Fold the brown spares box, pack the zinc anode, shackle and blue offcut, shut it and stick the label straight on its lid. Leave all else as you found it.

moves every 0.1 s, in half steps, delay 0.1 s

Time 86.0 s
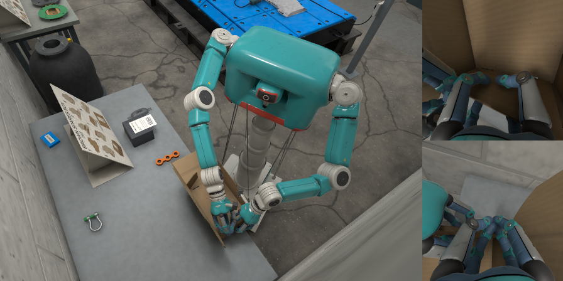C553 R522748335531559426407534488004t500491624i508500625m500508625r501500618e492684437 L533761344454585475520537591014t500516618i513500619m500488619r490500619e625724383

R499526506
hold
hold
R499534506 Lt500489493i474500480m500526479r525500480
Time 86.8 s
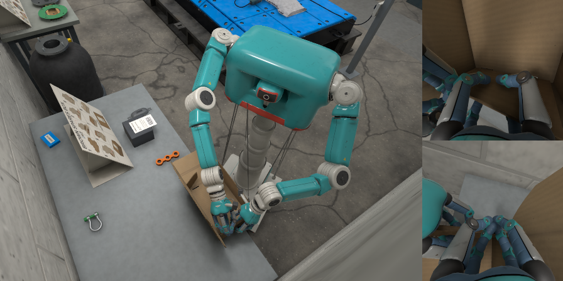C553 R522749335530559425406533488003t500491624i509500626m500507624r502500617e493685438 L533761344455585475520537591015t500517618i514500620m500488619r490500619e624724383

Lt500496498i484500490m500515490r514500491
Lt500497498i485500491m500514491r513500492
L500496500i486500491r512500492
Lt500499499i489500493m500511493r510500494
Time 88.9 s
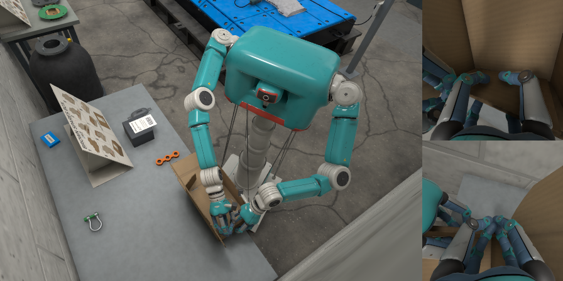C553 R521748334530558424406533488004t500491624i509500625m500509625r501500618e492685438 L533761344454586476520537591023t500523621i515500621m500487621r489500620e625724383

hold
R505520507504500498500m500490495
R509542513506498499500 L500502500
R510550517506498499500
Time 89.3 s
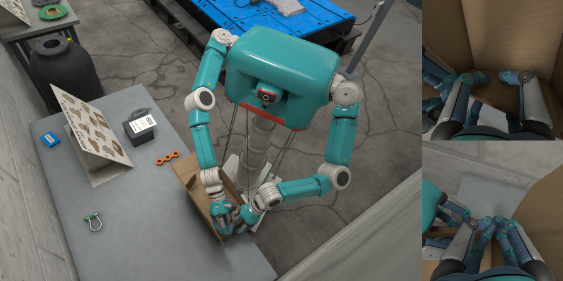C553 R521749334530558424406533489003t500491624i509500625m500508625r502500617e493685438 L533761344454586475520537591023t500523621i515500621m500487621r489500620e625724383

R512550517i488500494 L498504500i497500499
R513550515510496497500
R513550515510496497500 L498504500502500498500
hold
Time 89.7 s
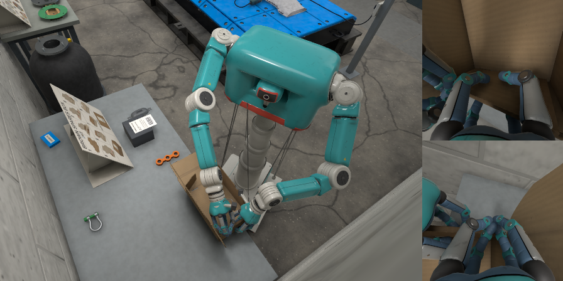C553 R521749334530558424406533488003t500491624i509500625m500507624r502500617e493687438 L533761344454585475520537591023t500523621i515500621m500487621r489500620e624724383

L498502498
hold
hold
hold
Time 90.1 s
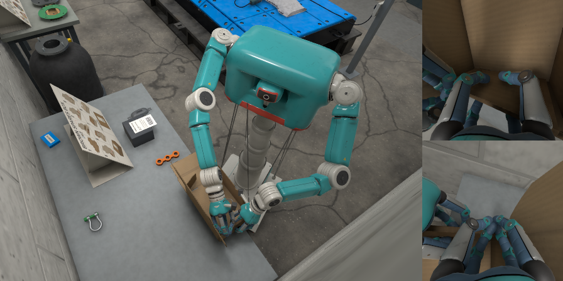C553 R521749334529558424406532488003t500491624i509500625m500507624r502500617e493687438 L533761344455586476520536591023t500523621i515500621m500487621r489500620e624724383

hold
hold
hold
hold
hold
hold
hold
hold
hold
Rm500492496
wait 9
Rr495500503
hold
hold
hold
hold
hold
hold
hold
hold
Rm500493496
hold
hold
hold
hold
R515548515
R513534513i488500494 Lt500492497i487500493m500513493r512500494
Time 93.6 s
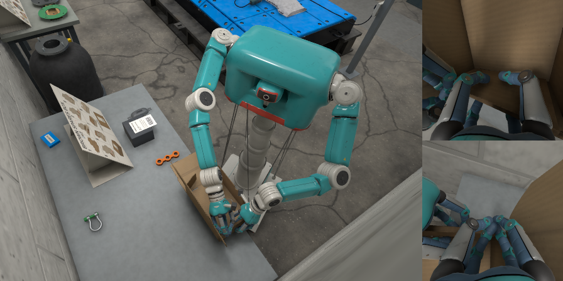C553 R520749334529558424406532488001t500492624i509500626m500506624r503500615e493687438 L533761344455586476520536591023t500523621i515500621m500487621r489500620e624724383

R511520511508496497500 Lt500482491i474500482m500526481r524500482
R509504507 Lt500476485i466500471m500533470r532500471
R508490505504496496500 Lt500480487i466500471r531500471
R504476500r495500504 Lm500533471
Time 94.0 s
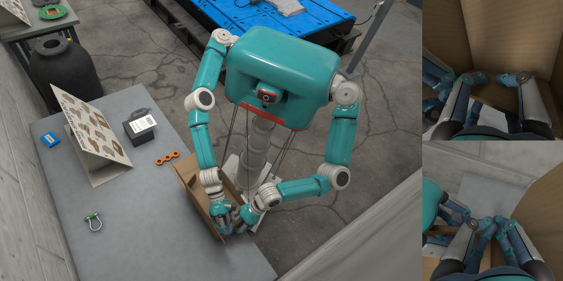C553 R521749334531560426406533488003t500492624i509500625m500508624r502500616e492685438 L533761344455586476520536591015t500517619i514500620m500489620r491500619e624724383

R496464500t500506497i489500495r495500504 Lt500486491i472500479m500527479r525500479
R493466525t500498499i498500497m500501498r487500506 L498500504500496500500t500495497i489500494m500510494r510500494
R493474556t500483500i515500499m500517500r472500507 L496498504500492500500t500501500i501500500m500499500r499500500
R488474583t500475499i526500498m500527499r463500506 L495498506502490500500t500502500i502500500m500498500r498500500
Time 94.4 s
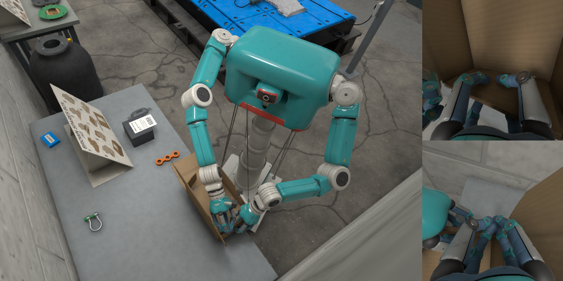C553 R521743336532560427407534487004t500491624i509500625m500509624r501500616e488678438 L533761344455586475519537591015t500517619i514500620m500489620r491500619e624724383

R486472599502500500500t500476499i527500499m500525499r469500503 L496496504502488500500t500503500i503500500m500496500r497500500
R485474595502502498500t500486499m500517499 L498496504500490500500t500504500i504500500m500496500r496500500
R486480583502508496500r492500500 L498496502t500510502i512500502m500485502r483500502
R485486567505526486500e503444512 L498498502500498500500t500510503i515500502r480500502
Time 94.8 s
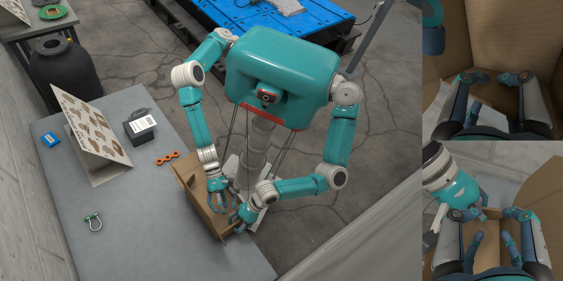C553 R518738355532560427407535488054t500465623i532500623m500533623r466500623e481654441 L532761344457586472512536592022t500520619i517500621m500485620r487500620e622725384

R487490553506544477500 Lt500506503i510500502m500488502r484500503
R483496549507554473500 Lt500502502r493500502
R481498546507556473500e499484506 Lm500497501
R481498546509556471500e487492509 Lt500501501
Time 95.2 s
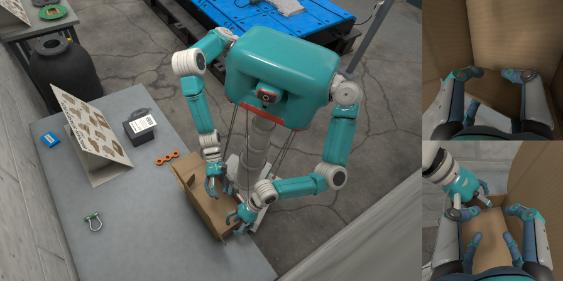C553 R515736368520559422414549515059t500464623i536500623m500536623r463500623e483644443 L532761344458586472511536593044t500529622i529500623m500472622r470500623e622724384

R479498546509554471500
R482496544507554473500
R484498545507556471500
R481498546507556471500
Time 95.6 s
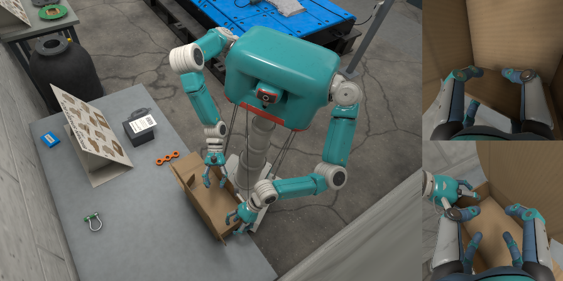C553 R509736377500561421441564550059t500464623i536500623m500537623r463500623e481642445 L531761344458586472511536593046t500530623i530500623m500471623r470500623e622725384

R480496544507554473500
R482496544507554473500
R482496544507556471500
R480498544509554471500
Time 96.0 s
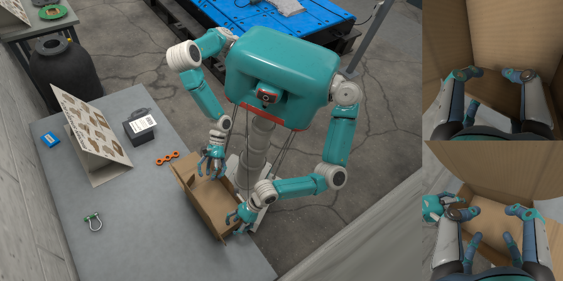C553 R505736387482567428483570569059t500464623i536500623m500537623r463500623e478641447 L531761344458586472511536593046t500530623i530500623m500471623r470500623e622725384

R480496544509554471500
R482496544507556473500
R482496544507556473500
R480496544507554471500
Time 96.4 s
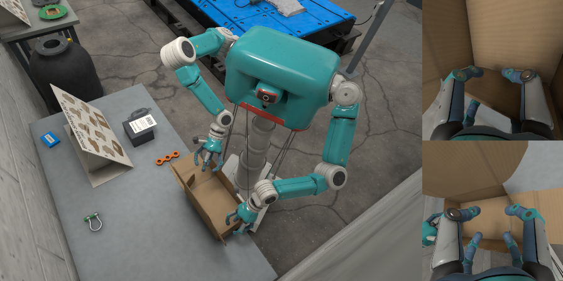C553 R500736397471576442529565571059t500464623i536500623m500537623r463500623e473641450 L531761344458586472511536593046t500530623i530500623m500471623r470500623e622725384

R480496542507552473500 L502492502t500503500i504500500m500496500r497500500
R487498527506532482500 L506468505t500506500i507500500m500493500r494500500
R497498510503510494500 L509440507498500502500
R502498502500502500500 L511420509
